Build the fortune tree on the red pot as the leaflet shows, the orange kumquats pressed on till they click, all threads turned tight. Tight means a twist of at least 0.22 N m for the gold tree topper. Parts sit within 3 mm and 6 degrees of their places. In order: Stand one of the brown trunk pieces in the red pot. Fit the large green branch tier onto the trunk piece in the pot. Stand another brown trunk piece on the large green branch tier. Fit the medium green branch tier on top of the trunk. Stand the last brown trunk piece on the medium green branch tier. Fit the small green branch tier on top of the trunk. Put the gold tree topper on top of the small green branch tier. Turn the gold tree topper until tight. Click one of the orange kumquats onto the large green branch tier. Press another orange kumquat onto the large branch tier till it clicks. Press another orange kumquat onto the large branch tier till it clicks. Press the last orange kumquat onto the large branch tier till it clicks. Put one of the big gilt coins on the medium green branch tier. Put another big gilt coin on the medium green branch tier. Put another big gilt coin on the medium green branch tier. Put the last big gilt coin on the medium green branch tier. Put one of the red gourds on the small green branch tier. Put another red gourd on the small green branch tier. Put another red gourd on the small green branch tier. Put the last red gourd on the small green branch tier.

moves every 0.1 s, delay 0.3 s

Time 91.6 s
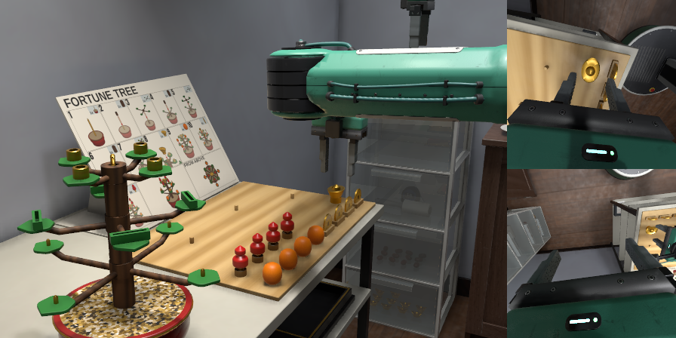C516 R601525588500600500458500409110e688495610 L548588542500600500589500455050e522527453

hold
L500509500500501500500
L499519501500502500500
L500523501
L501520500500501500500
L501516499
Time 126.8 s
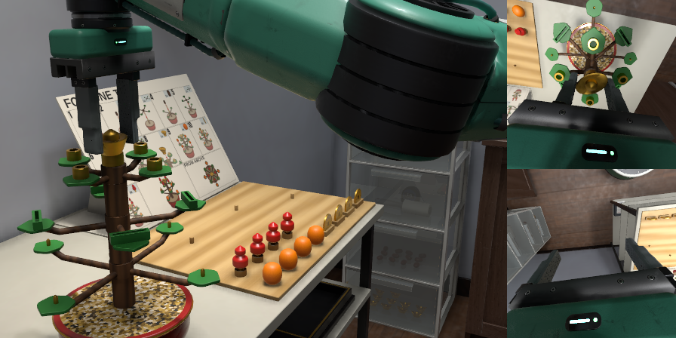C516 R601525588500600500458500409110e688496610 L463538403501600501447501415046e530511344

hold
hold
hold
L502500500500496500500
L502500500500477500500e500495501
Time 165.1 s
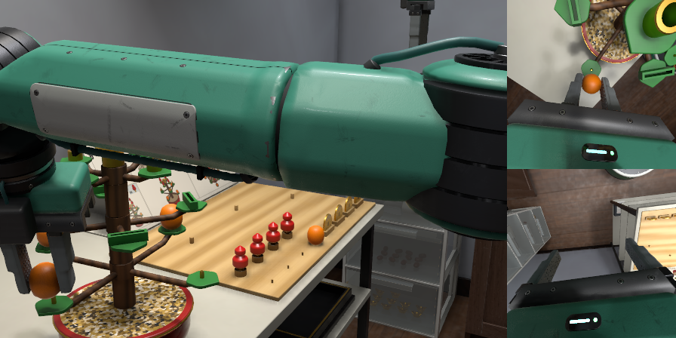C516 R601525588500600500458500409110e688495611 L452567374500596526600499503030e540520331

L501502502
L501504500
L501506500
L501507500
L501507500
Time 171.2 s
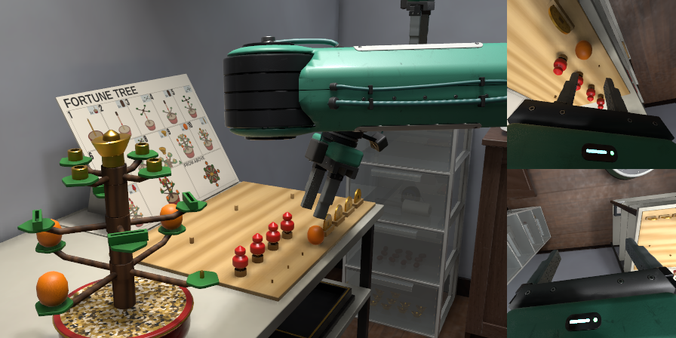C516 R601525588500600500458500409110e688495611 L529588481467594488533499405044e508523405

hold
hold
L500499499
L500501499
L499509499
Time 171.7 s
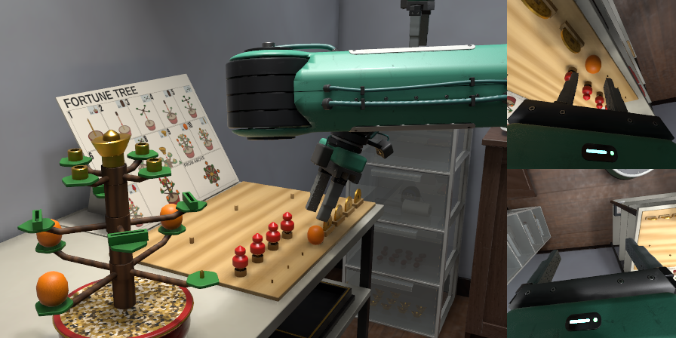C516 R601525588500600500458500409110e688495611 L531591486464593489528500404044e509524411

L499518498500500501500
L499522498
L500520499
L500516499
L500511499501500500500
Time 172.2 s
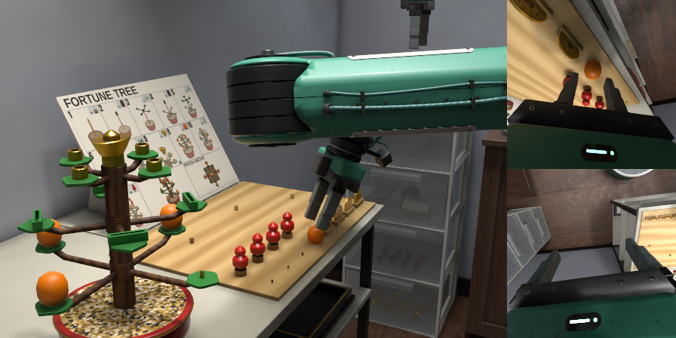C516 R601525588500600500458500409110e688495611 L530596486464592489528500404044e509526411

hold
hold
L501499499
L501499499500500500460
L501500499500500500460
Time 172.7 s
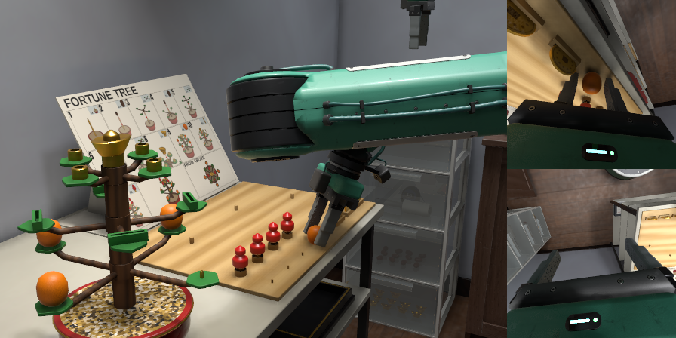C516 R601525588500600500458500409110e688495611 L530603486464593490528500404044e509531411

L500499499500500500469
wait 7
L500500498
hold
L500500498
hold
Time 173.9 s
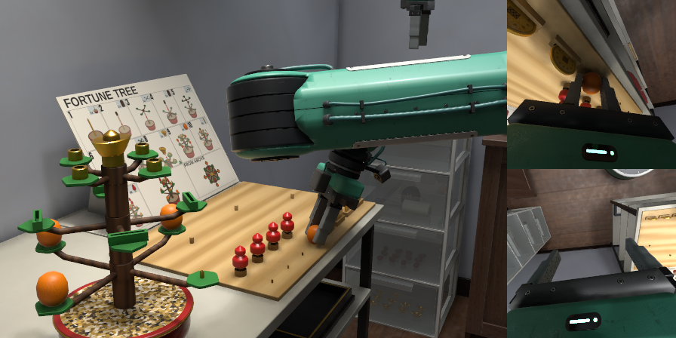C516 R601525588500600500458500409110e688495611 L530603486464593490528500404029e509531411

hold
L500491498
L500483497
L499477491
L497476483
L493478469500499500500
L490481456
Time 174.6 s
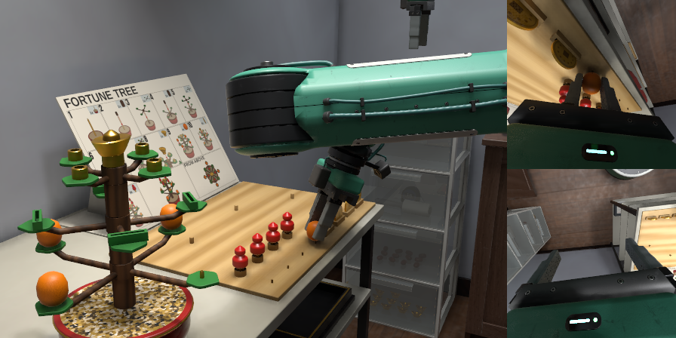C516 R601525588500600500458500409110e688495611 L530601486464593490528500404029e509529410

L486482450500499500500
L483483450500499500500
L481483451500498500500
L480483451
L481482451499499500500
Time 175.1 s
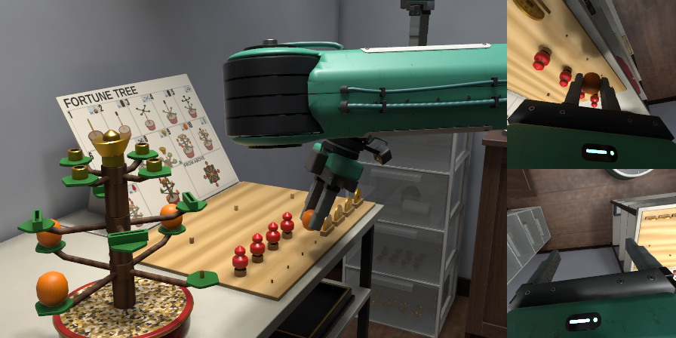C516 R601525588500600500458500409110e688495611 L525589469464593490529501404029e509522390

L482483451499498500500
L481484451e529492446
L481484451e533494448
L481483451500499501500e536498451
L481483451500498501500
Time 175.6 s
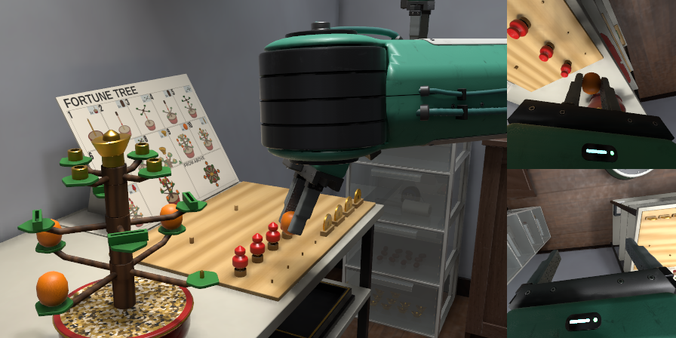C516 R601525588500600500458500409110e688495611 L515580443464593489531500405029e520517358

L481483451
L482483451499499500500
L481484453499498500500
L480486456
L479489462
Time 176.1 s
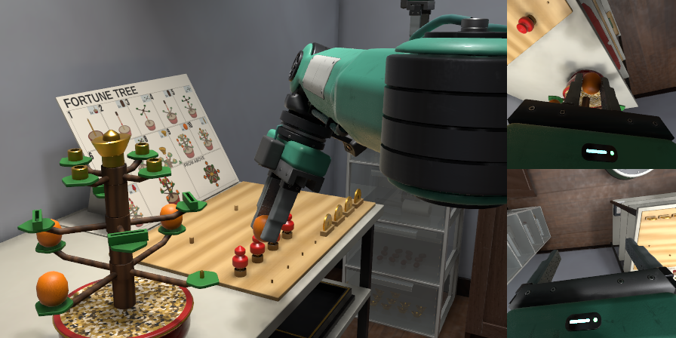C516 R601525588500600500458500409110e688495611 L506572420464593488533501406029e540516332

L478492468500499500500
L478496476
L479499484
L483500491500499501500
L488500496
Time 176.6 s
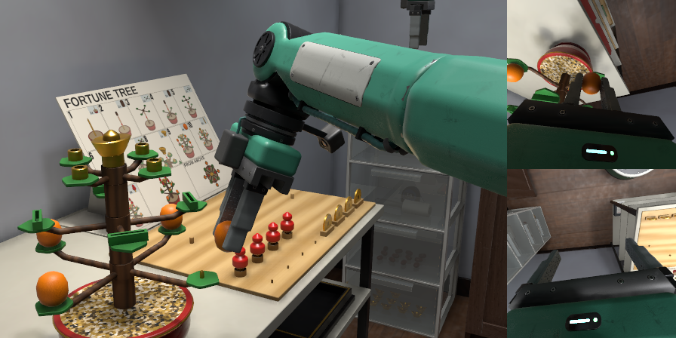C516 R601525588500600500458500409110e688495611 L495565397465593487535501406029e555519320

L495500498
hold
hold
hold
hold
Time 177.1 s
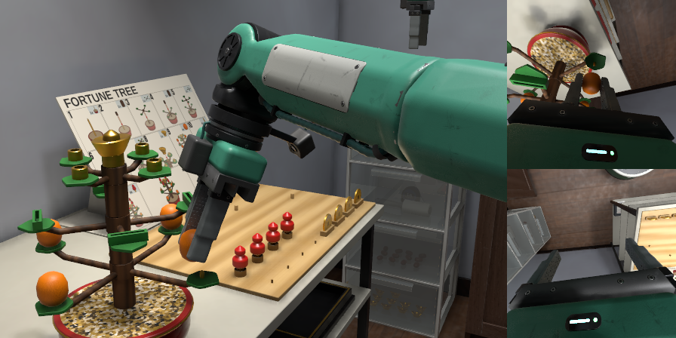C516 R601525588500600500458500409110e688495611 L486565390465593487536501407029e555520319

hold
L501499501
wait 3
L505502500
L508504500
L507505500
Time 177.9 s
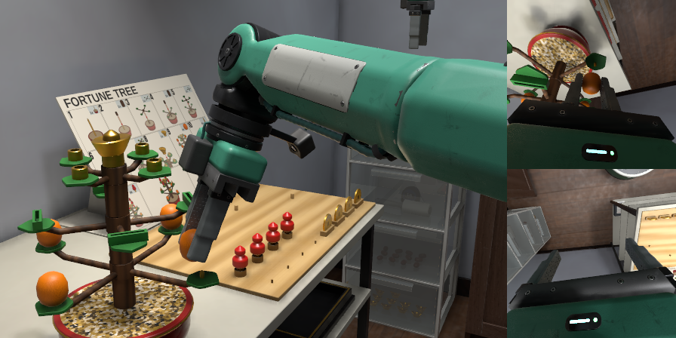C516 R601525588500600500458500409110e688495611 L486565391465593487536501407029e555520320

L504505500
L502506500
L501507500
L501507500
L501507500
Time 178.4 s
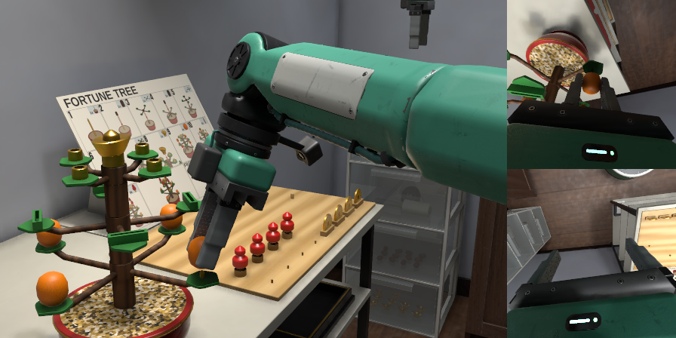C516 R601525588500600500458500409110e688495611 L488568391465593487536501407029e556520319

L501509500
L501509500
L501509500
hold
L501504500
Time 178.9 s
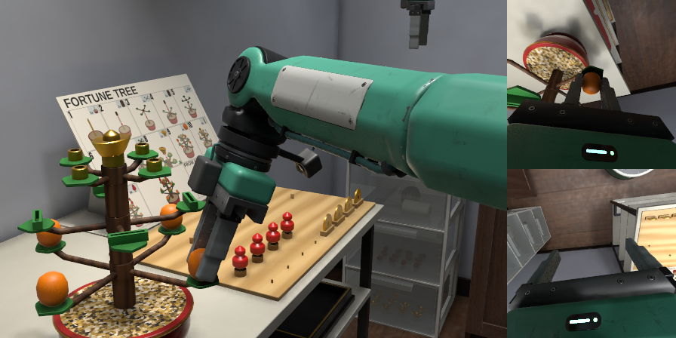C516 R601525588500600500458500409110e688495611 L488571391464592487536501407029e556520319

L501499500
L502497500
L502496500
hold
hold
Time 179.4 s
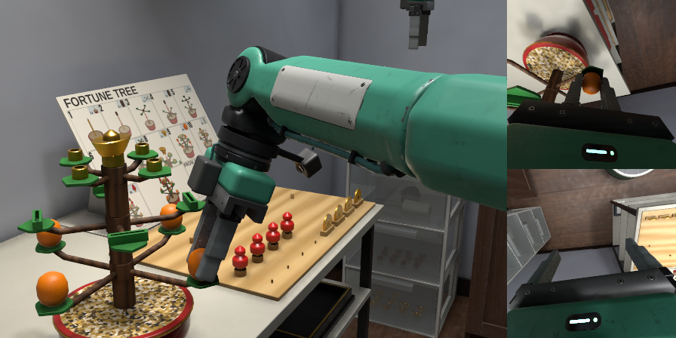C516 R601525588500600500458500409110e687495611 L488571391464593487536500407029e556520319

L501496501500500500500
hold
L501496501500500500519
hold
L502497500
hold
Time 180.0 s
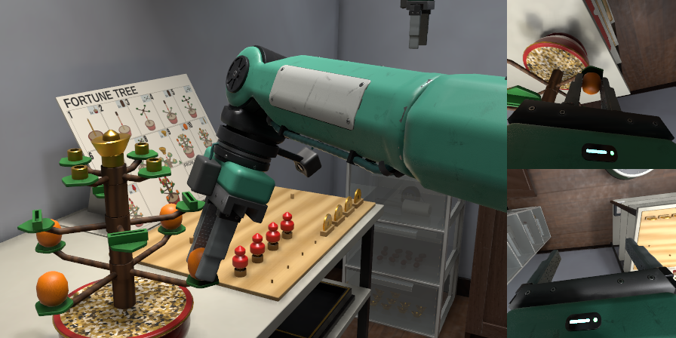C516 R601525588500600500458500409110e688495611 L488571391465593487536500407029e556520319

hold
hold
hold
L509500504500499500500
L518501508501497499500
L523502513501496498500
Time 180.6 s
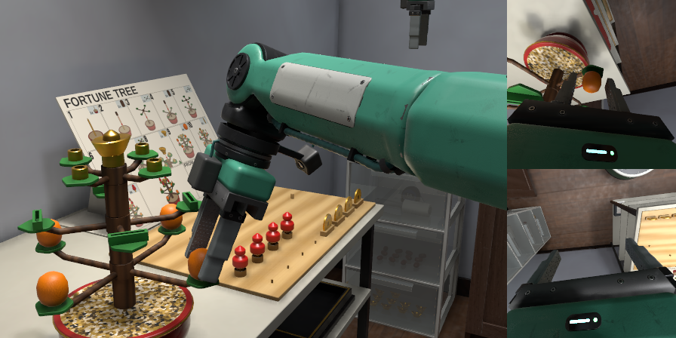C516 R601525588500600500458500409110e688495611 L488570391465593487536500407048e556520319

L525503519501495497500
L526505531501494497500e478493516
L526506541502492496500e467490524
L525507547502491495500e460490532
L523507550503491495500e458493539
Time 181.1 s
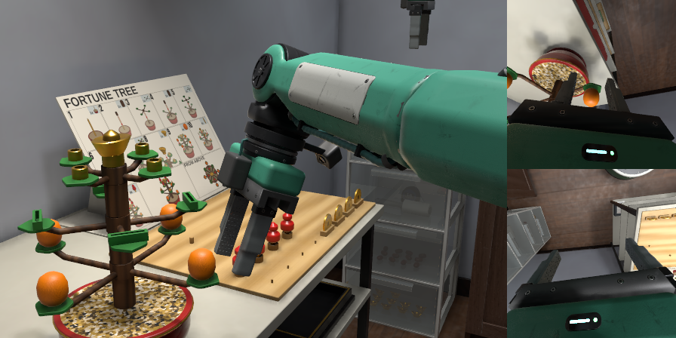C516 R601525588500600500458500409110e688495610 L496572396468594486541500409048e554520320

L521507551503491496500e459495541
L521507551503491496500e461495544
L521507551504491496500e465496546
L521507551504491496500
L521507550504490495500
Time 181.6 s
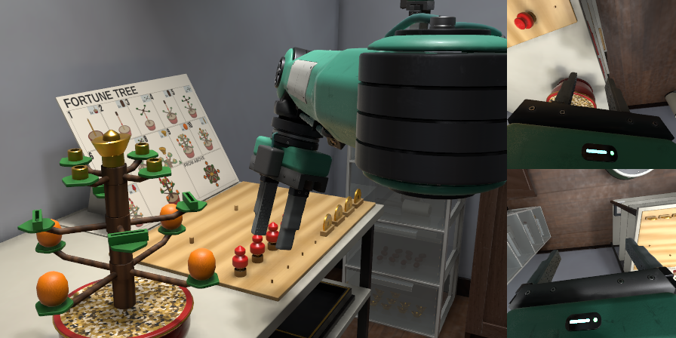C516 R601525588500600500458500409110e688495611 L508575421477596485555500417048e534516338

L521507551504490495474
L520507551504491496500
L520507551504491497500e480504551
L521507551505491497500e485504551
L521507551505491497500
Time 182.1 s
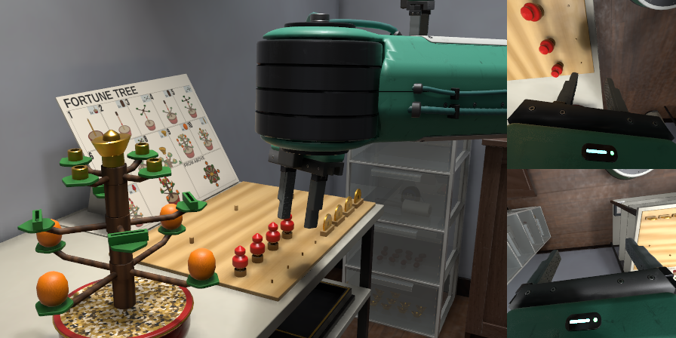C516 R601525588500600500458500409110e688496610 L519580449488598488569500428045e517516364

L520508549504491497500
L519505548505492497500
L517506543505493497500
L515506537504493498500
L513505530503494498500
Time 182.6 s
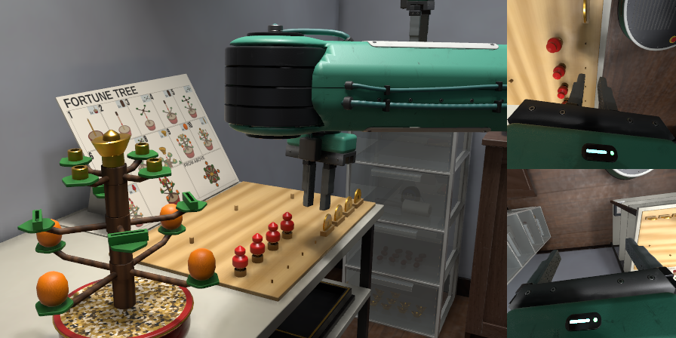C516 R601525588500600500458500409110e688496610 L530584476495600493580500441022e509519391

L511505525503495499500
L508504518502497499500
L505503511502498500500
L503501505
hold
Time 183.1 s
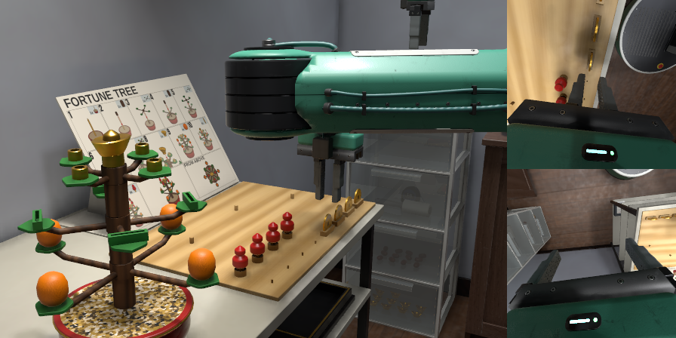C516 R601525588500600500458500409110e688496610 L537587496499600498587500451022e509523409

hold
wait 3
L499499497
hold
hold
hold
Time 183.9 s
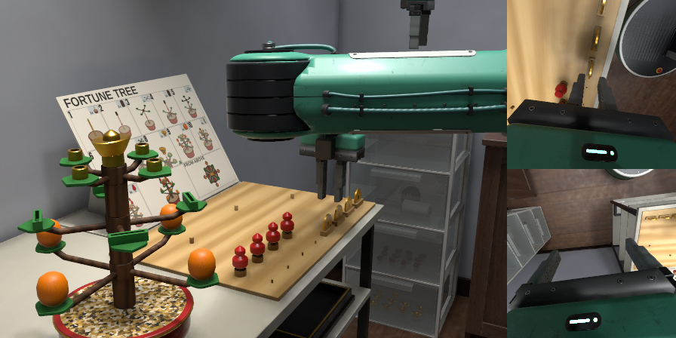C516 R601525588500600500458500409110e688496610 L539588499500600500588500452022e509524412

L500509500502500498500
L500519500503500497500
L500522499503500498500
L500519499503500499500
L500515499
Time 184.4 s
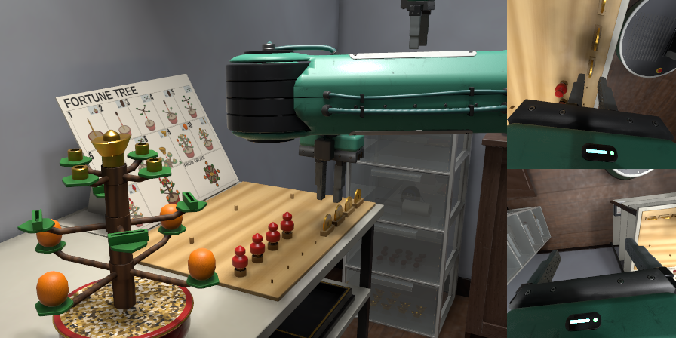C516 R601525588500600500458500409110e688496610 L538589499501600501588500452022e509525411

L500511499
L501506499
hold
hold
L500499499500500500478
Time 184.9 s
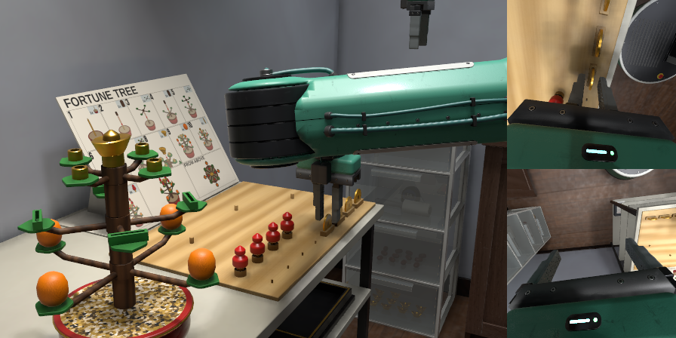C516 R601525588500600500458500409110e688496610 L538599499503600504588499452022e509532409

hold
hold
L501499499
hold
hold
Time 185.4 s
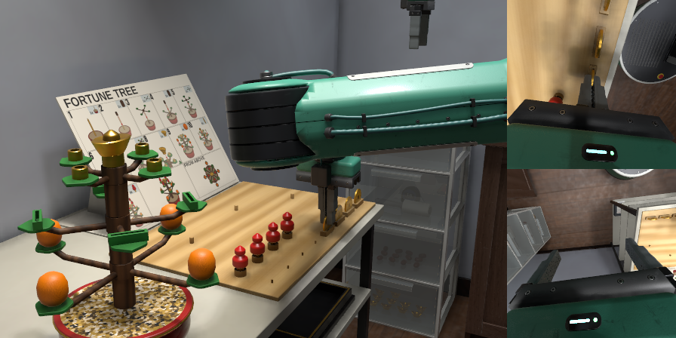C516 R601525588500600500458500409110e688496610 L538600499503600504588499452002e509532409

hold
L500490499
L499481498
L495475493500502500500
L489474487500503500500
L478474478500505500500
L469475470499507500500
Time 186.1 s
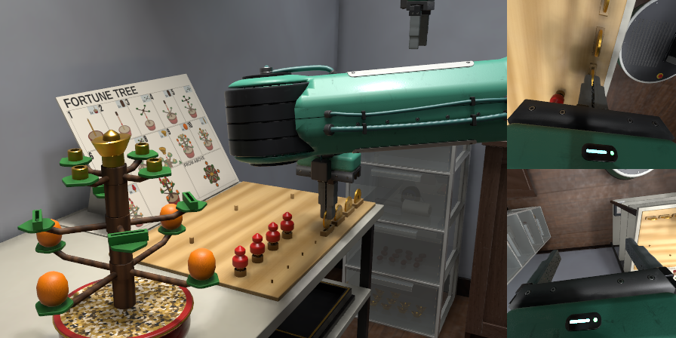C516 R601525588500600500458500409110e688496610 L538596499503600504588500452002e509530409

L464476466499509500500
L463477467499509501500
L462478468499509501500e505486466
L462478468499508501500
L462477467499508501500
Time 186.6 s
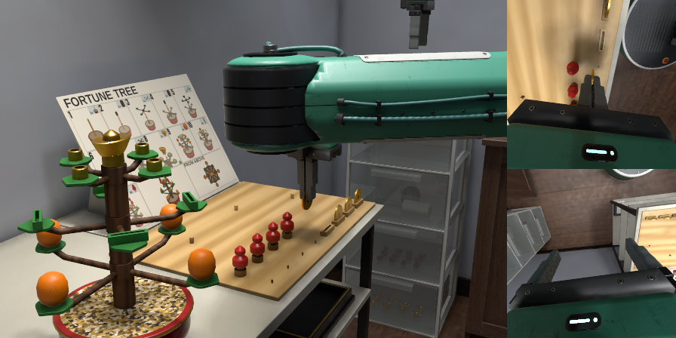C516 R601525588500600500458500409110e688496610 L525583487503600503582499443002e509523394

L462477468499509501500
L462479467499509500500
L462479467500508500500
L462478468500508501500
L462478468499509501500e506491485
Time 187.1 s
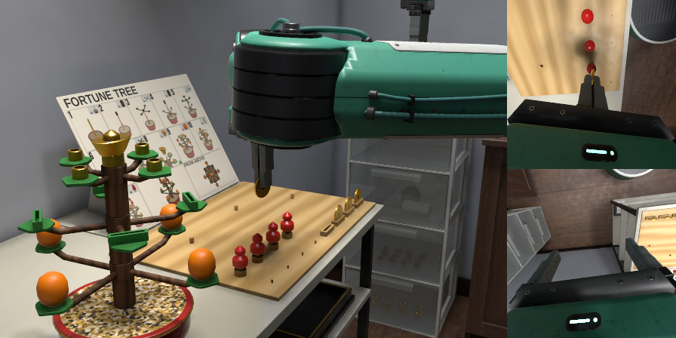C516 R601525588500600500458500409110e688496610 L507572472502600502573500432002e512517377

L462478468499509501500e505489489
L462478468499509501500
L462478468499509501500
L462478468500509501500
L463480468500508501500
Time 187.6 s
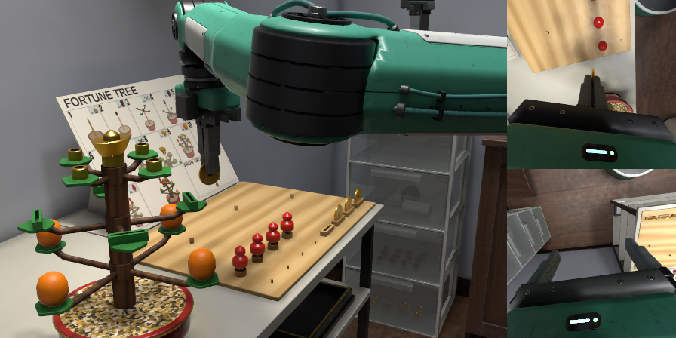C516 R601525588500600500458500409110e688496610 L486561455503600501561499421002e516513367

L466484467499507501500
L470488468499507501500
L475492470500506501500
L481496474500505501500
L486499478500504501500
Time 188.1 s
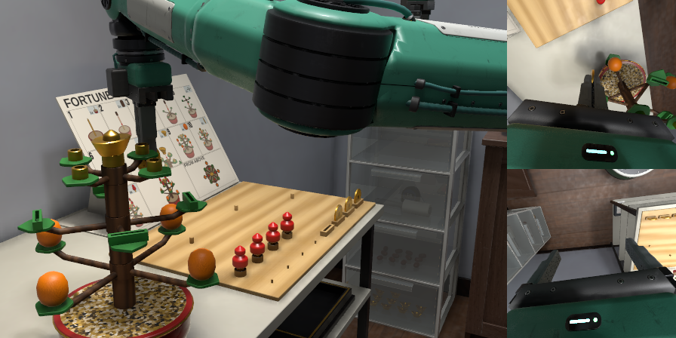C516 R601525588500600500458500409110e688496610 L466550439502600501548500412002e518511363

L490501484499503501500
L493501489
L497501494500501500500
hold
hold
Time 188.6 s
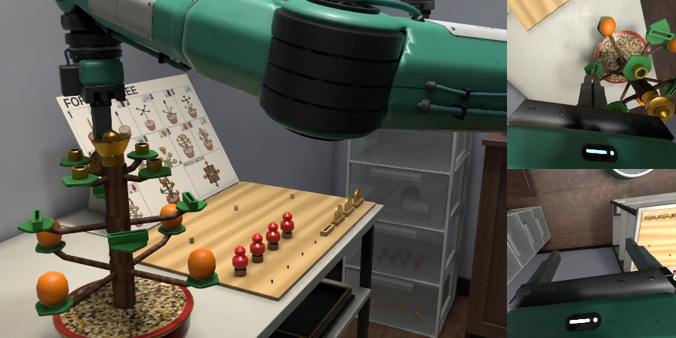C516 R601525588500600500458500409110e688496610 L454548424500600500539500408002e519511360

hold
hold
hold
L502499501
hold
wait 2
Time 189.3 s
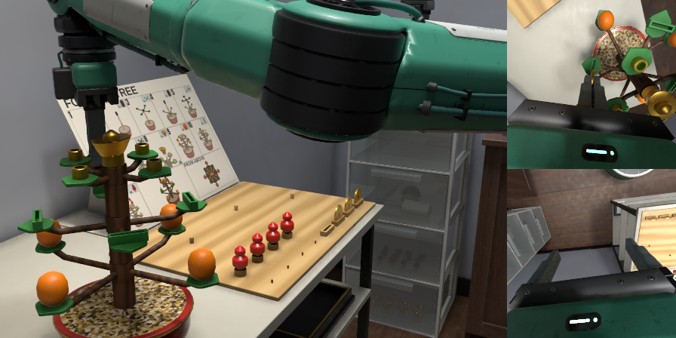C516 R601525588500600500458500409110e688496610 L453549423501600500538500407002e519511360

L505498500500501500500
L509499501500502500500
L508500501
L504502500
L502505499
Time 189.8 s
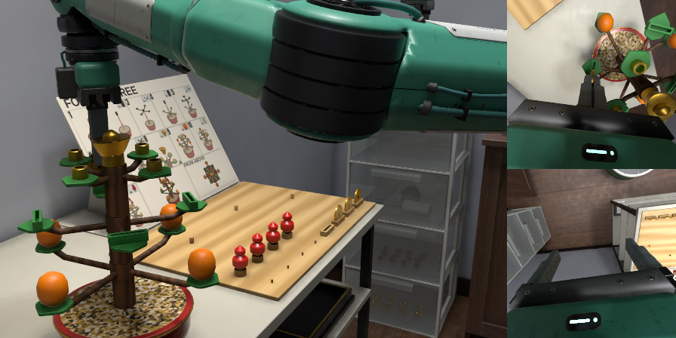C516 R601525588500600500458500409110e688496610 L454548423501600500537500407002e519511360

L501507499
hold
hold
hold
L502501500
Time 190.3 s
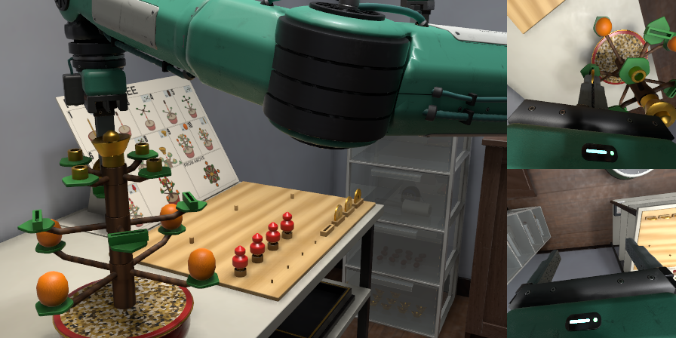C516 R601525588500600500458500409110e688496610 L456551423501600500536500407002e520512359

L501504500
L501504499
L501503499
hold
hold
hold
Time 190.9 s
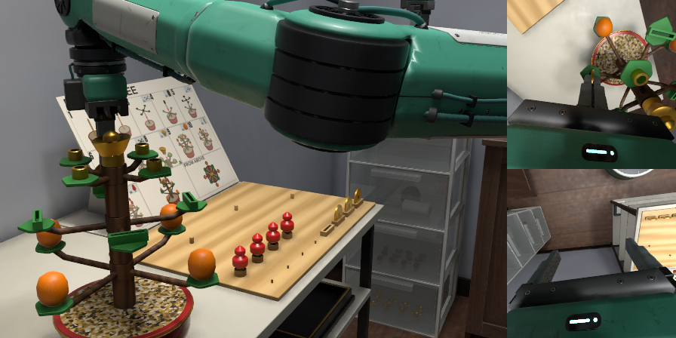C516 R601525588500600500458500409110e688496610 L456552423501600500536500407002e520513358

hold
L500499499
hold
hold
L501499500
hold
L501499500500501500516
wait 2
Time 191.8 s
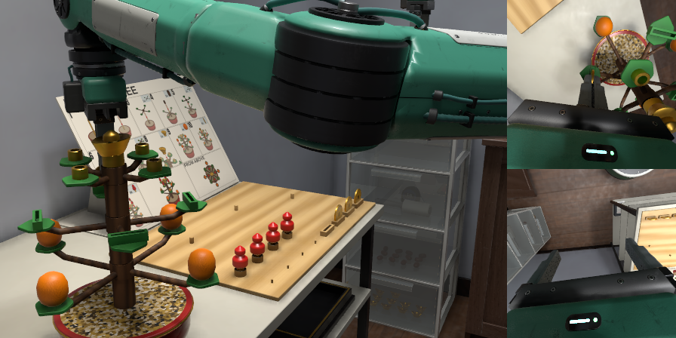C516 R601525588500600500458500409110e688496610 L455553423501600500536500407002e520513358

hold
hold
hold
L506492502500499501500e500493501
L511484505500497501500
L515480509500496500500
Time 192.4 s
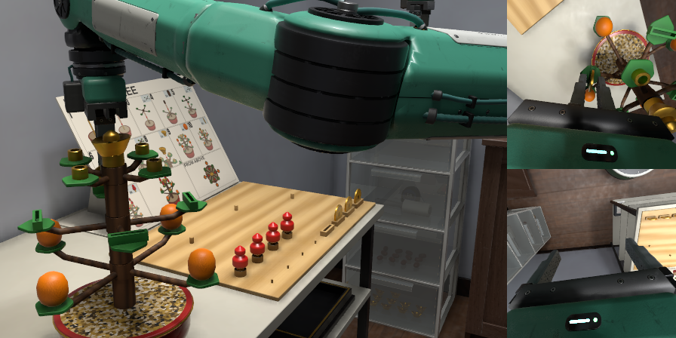C516 R601525588500600500458500409110e688496610 L456553423501600500536500407018e520513358

L518483514500496500500
L524489524500495500500
L531496534500493500500
L536505539500492500500
L538513539500491500500
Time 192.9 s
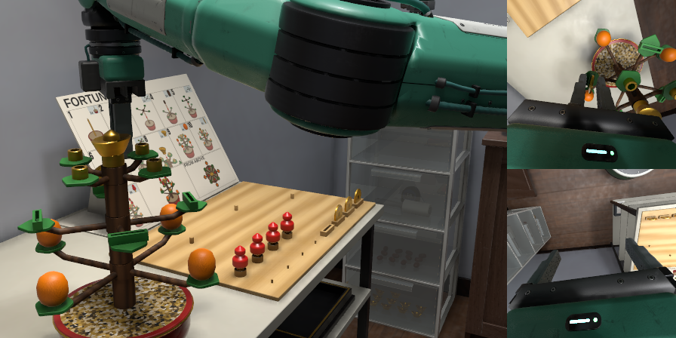C516 R601525588500600500458500409110e688496610 L460547426500600500539500408018e520510358

L539519537501491500500
L540521536501492500500e493503515
L540521536501492500500
L539521536500491499500
L539521536500491499500
